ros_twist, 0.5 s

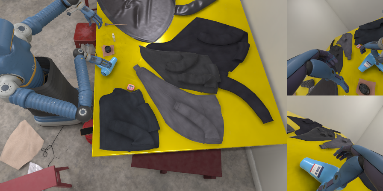R 653 73 852, 39 19 -90, 83 -49 26, 104, tips 15 -18 141, 23 101 142, 6 101 142, -10 102 137. L 612 274 1082, 20 -13 -97, -84 49 -24, 78, tips 15 5 142, 23 -87 142, 6 -88 142, -11 -88 138. Camera 923 -855 2292, 2 39 -92, 100 -7 0

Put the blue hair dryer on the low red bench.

right_twist: {linear: {x: 0.052, y: 0.024, z: -0.112}, angular: {x: 0.00, y: 0.00, z: 0.00}}
right_gripper: {position: 0.097}
right_thumb: {thumb_x: 0.000, thumb_y: 0.012, thumb_z: 0.002}
right_index: {index_x: 0.000, index_y: -0.007, index_z: 0.001}
right_middle: {middle_x: 0.000, middle_y: -0.007, middle_z: 0.000}
right_ring: {ring_x: 0.000, ring_y: -0.010, ring_z: 0.000}
left_twist: {linear: {x: 0.000, y: 0.000, z: 0.000}, angular: {x: 0.00, y: 0.00, z: 0.00}}
left_gripper: {position: 0.078}
left_thumb: {thumb_x: 0.000, thumb_y: 0.000, thumb_z: 0.000}
left_index: {index_x: 0.000, index_y: 0.000, index_z: 0.000}
left_middle: {middle_x: 0.000, middle_y: 0.000, middle_z: 0.000}
left_ring: {ring_x: 0.000, ring_y: 0.000, ring_z: 0.000}
